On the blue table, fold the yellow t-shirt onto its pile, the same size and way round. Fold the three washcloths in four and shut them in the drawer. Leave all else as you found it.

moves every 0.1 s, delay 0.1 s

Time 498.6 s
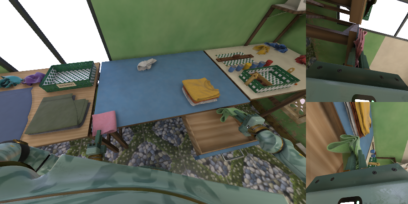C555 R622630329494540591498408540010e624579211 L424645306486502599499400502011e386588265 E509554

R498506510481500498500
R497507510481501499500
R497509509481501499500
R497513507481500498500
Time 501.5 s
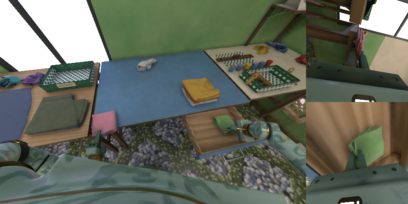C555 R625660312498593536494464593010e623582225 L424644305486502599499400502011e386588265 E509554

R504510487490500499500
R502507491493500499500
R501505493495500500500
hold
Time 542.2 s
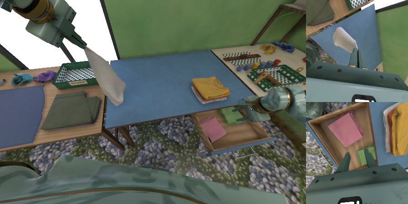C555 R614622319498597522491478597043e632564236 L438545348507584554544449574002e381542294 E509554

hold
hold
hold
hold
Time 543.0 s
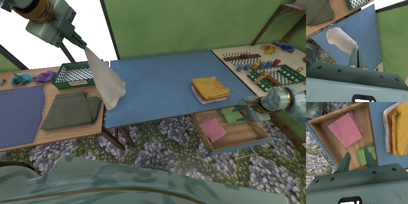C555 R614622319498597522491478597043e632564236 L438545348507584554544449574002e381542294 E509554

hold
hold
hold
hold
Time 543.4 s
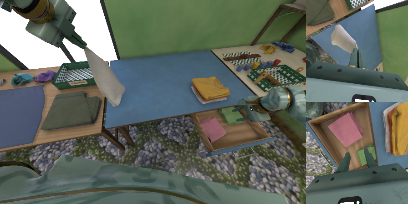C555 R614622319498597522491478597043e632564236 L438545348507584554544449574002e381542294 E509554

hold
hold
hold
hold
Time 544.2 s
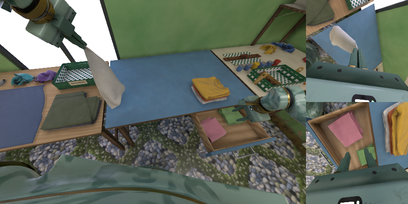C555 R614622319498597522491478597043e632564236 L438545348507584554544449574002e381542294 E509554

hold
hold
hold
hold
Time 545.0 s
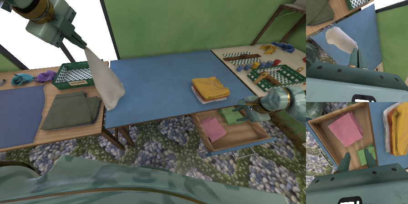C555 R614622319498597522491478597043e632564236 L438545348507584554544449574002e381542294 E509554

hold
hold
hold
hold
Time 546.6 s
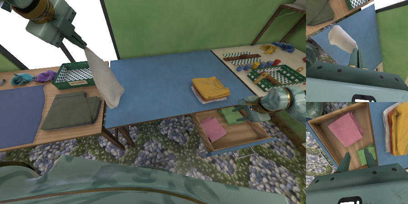C555 R614622319498597522491478597043e632564236 L438545348507584554544449574002e381542294 E509554

hold
hold
hold
hold
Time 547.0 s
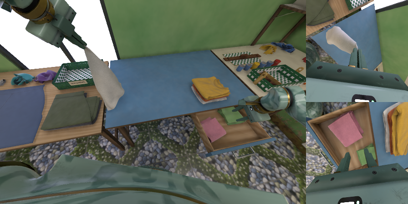C555 R614622319498597522491478597043e632564236 L438545348507584554544449574002e381542294 E509554

hold
hold
hold
hold
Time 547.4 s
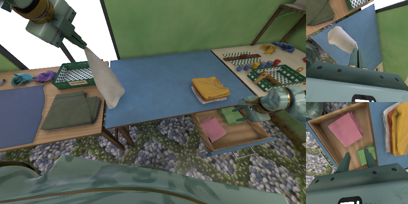C555 R614622319498597522491478597043e632564236 L438545348507584554544449574002e381542294 E509554

hold
hold
hold
hold
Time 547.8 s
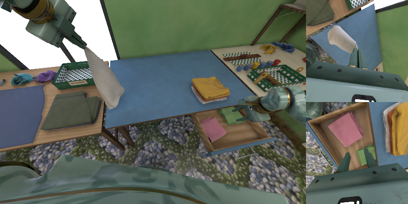C555 R614622319498597522491478597043e632564236 L438545348507584554544449574002e381542294 E509554

hold
hold
hold
hold
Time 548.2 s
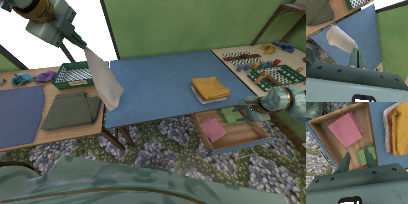C555 R614622319498597522491478597043e632564236 L438545348507584554544449574002e381542294 E509554

hold
hold
hold
hold
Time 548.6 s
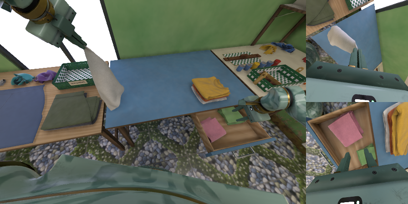C555 R614622319498597522491478597043e632564236 L438545348507584554544449574002e381542294 E509554

hold
hold
hold
hold
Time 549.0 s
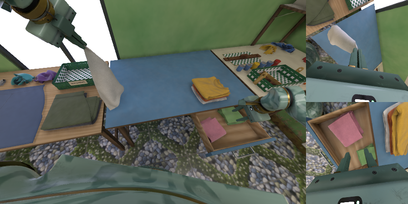C555 R614622319498597522491478597043e632564236 L438545348507584554544449574002e381542294 E509554

hold
hold
hold
hold
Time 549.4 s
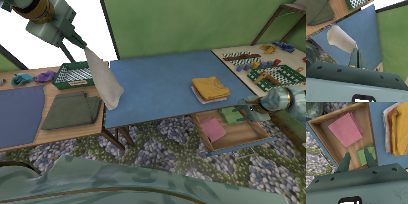C555 R614622319498597522491478597043e632564236 L438545348507584554544449574002e381542294 E509554

hold
hold
hold
hold
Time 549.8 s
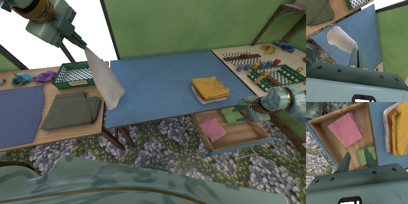C555 R614622319498597522491478597043e632564236 L438545348507584554544449574002e381542294 E509554

hold
hold
hold
hold
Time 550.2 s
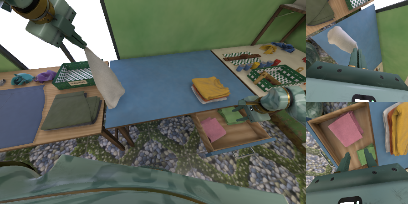C555 R614622319498597522491478597043e632564236 L438545348507584554544449574002e381542294 E509554

hold
hold
hold
hold
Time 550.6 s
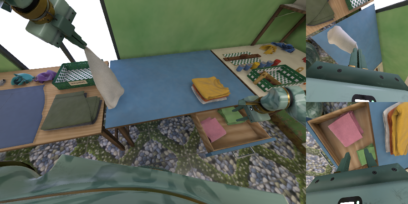C555 R614622319498597522491478597043e632564236 L438545348507584554544449574002e381542294 E509554

hold
hold
hold
hold
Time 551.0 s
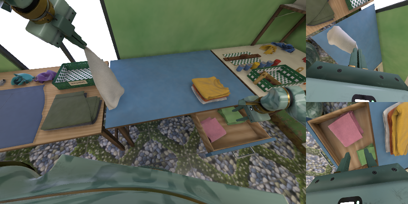C555 R614622319498597522491478597043e632564236 L438545348507584554544449574002e381542294 E509554

hold
hold
hold
hold
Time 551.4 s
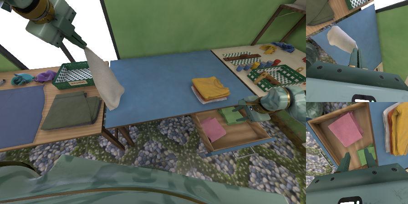C555 R614622319498597522491478597043e632564236 L438545348507584554544449574002e381542294 E509554

hold
hold
hold
hold
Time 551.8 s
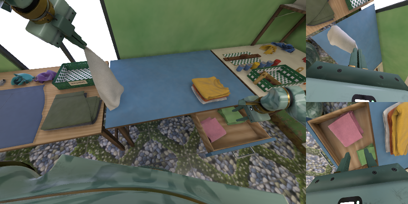C555 R614622319498597522491478597043e632564236 L438545348507584554544449574002e381542294 E509554

hold
R500497500500504501500 L502499500
R499495500499508502500 L504499501500501500500
R499493500499512503500 L507499503500502500500
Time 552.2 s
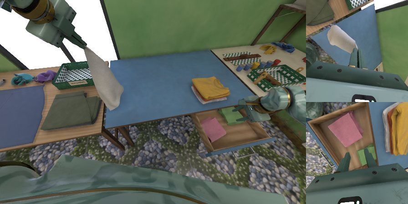C555 R614621319498597522493478597043e632564236 L438545348507584554544449574002e382542294 E509554

R498491501499516504500 L510499504500502499500
R498489501499517504500 L511498504500502499500
R498489501499517504500 L511498504500502500500
R498490500498518505500 L511499504500503500500
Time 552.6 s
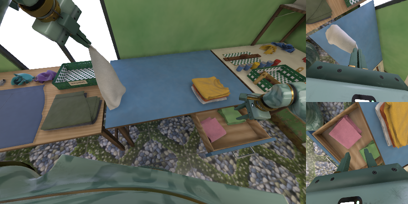C555 R613618319497598521516479597043e632564237 L442544350509584554546449572002e384542297 E509554

R498491500498518505500 L512499504500503499500
R497491501498517504500 L513498504500503499500
R496490501499517504500 L514498505500503500500
R497490501499517504500 L513499505500503500500
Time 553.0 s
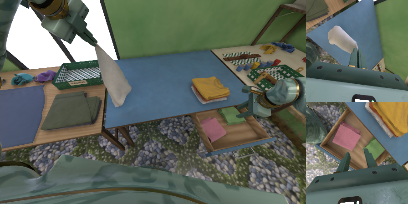C555 R612614319495598520543484589043e631564238 L448544352512584553549449570002e388542301 E509554

R497491500498517505500 L513499504500503499500
R497491501498517505500 L514499504500503499500
R497491501498517504500e497505503 L515499505500503500500
R497492501498517504500 L515499505501504500500
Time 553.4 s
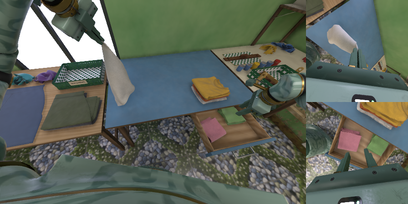C555 R610610320493598519565490575043e631565239 L454544354515584552552449568002e393542305 E509554

R496492500498517505500 L515499505501504500500
R496491500498518505500 L515499505500504499500e516505510
R496491501498517505500 L516499505500504499500
R496491501498517505500 L517500505501504500500
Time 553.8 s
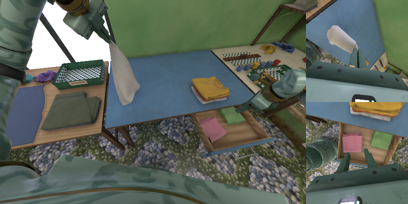C555 R609606320491598518584498555043e630566241 L461543357518584551556449565002e399544309 E509554

R495491501498517505500 L518500506501504500500
R495491501498517505500 L519499506500505500500
R495491500497517505500e501496503 L519499506500505500500
R495491501497517505500e501495503 L520499506501505500500
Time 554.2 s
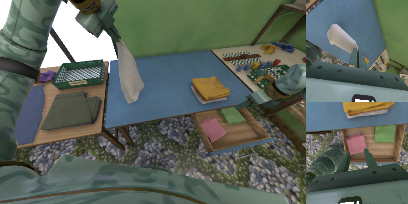C555 R607602321487598518595506531043e629567242 L468543359521584550560449561002e406545312 E509554

R494491501497517506500e499500503 L520499506501505500500
R494491501497516506500 L520500506501505500500
R494492501497516505500 L521500506501505499500
R494492501497517505500 L521499506501505499500
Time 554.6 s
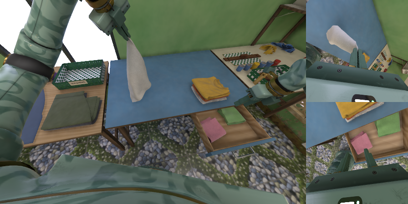C555 R604599321483597517599516506043e629566244 L477544362525584548565448556002e414546316 E509554

R494493500497517506500 L521499506501505500500
R494494501497516506500e500499502 L521499505501505500500e522506505
R494495501496516506494 L521500505501505500500
R494495501496517505500 L520500506501505500500
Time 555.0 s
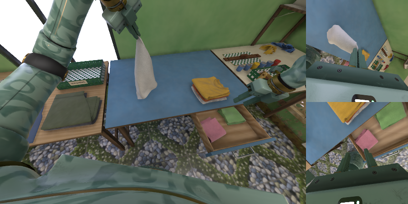C555 R602596322479596518595525480043e629567245 L487543365529583547568448551002e423548318 E509554

R493496501496517505500 L520499506501505499500
R493497501496516505500 L520499505501505499500
R494497501496516505500e500500502 L520500505501505500500
R494497502496517506500e500500501 L520499505501505500500
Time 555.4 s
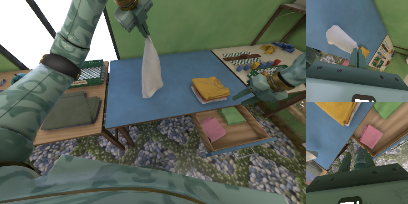C555 R599594323475595518584530455037e627568247 L496544368533583545572447545002e432549320 E509554

R494497502496517506500e497504502 L520499505501505499500
R494498502496516506500 L520500505501504499500
R493498502496516506500 L520501505501504499500
R493498501495516505500e499501502 L520500505501505499500
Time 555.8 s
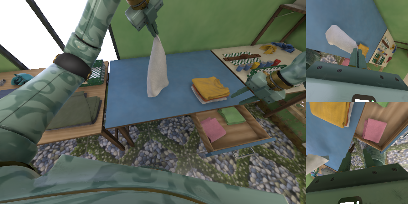C555 R597593324471594519567534433037e626570248 L505544370536583543574447540002e440549320 E509554

R493498502495516505500e499500502 L520500505501505499500
R493498502496516506500 L520500505501505500500
R493498502496517506500 L520500505501505500500
R494498502495517506500 L521501505501504499500
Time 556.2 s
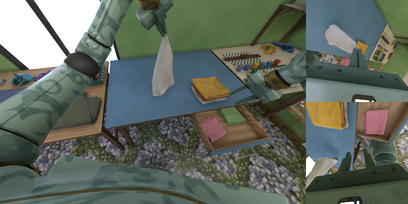C555 R593592325467592520545533417037e625571249 L514544373540582540577446534002e448548320 E509554

R493499503495516506500e499502502 L520501505501504499500
R493499503495515506500 L520501504501505499500
R494498502495515506500 L519500504501505499500
R495499501496512505500 L515500503501503499500
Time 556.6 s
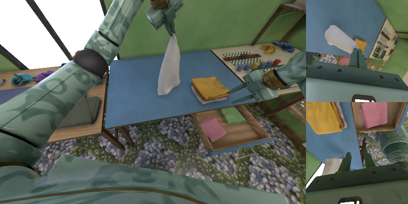C555 R591592326464591521519530407037e624573249 L523545375543582538579445528002e456546319 E509554

R496499501498507503500 L509500502501502499500
L504499501
hold
R500500499500500500500
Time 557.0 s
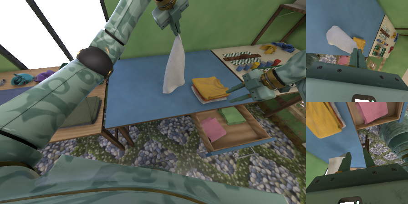C555 R589591327461590522506527404037e623575250 L528545376546581537579444525002e459544318 E509554

hold
hold
hold
L499499499
